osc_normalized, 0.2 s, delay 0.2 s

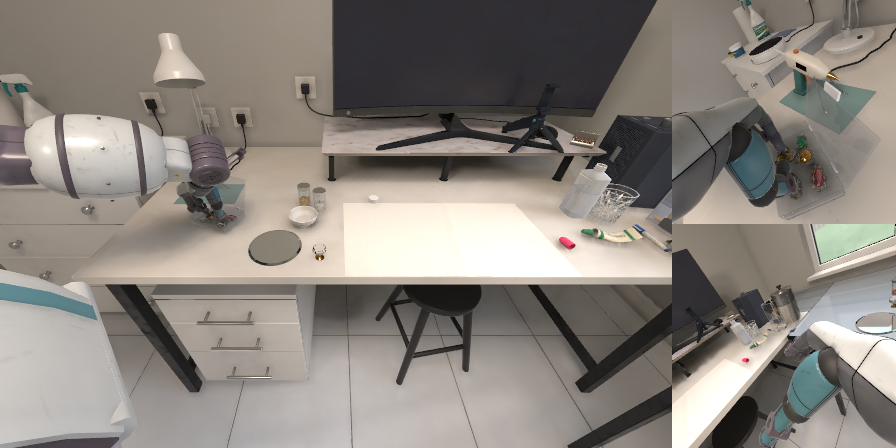R 720 -212 146, 35 75 -57, 91 -41 1, 119, tips 21 -14 152, 30 129 154, 6 130 155. L 433 772 29, 12 8 -99, 37 -93 -3, 7, tips 24 -38 133, 27 -74 136, 9 -55 80. Camera 240 61 488, 56 56 -61, 71 -71 0

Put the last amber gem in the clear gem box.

[0.000, 0.000, 0.000, 0.000, 0.000, 0.000, -1.00, 0.000, 0.000, 0.000, 0.000, 0.000, 0.000, 0.000, 0.000, 0.000, -0.002, -0.007, -0.029, 0.000, 0.000, 0.000, 1.00, 0.000, 0.000, 0.000, 0.000, 0.000, 0.000, 0.000, 0.000, 0.000]
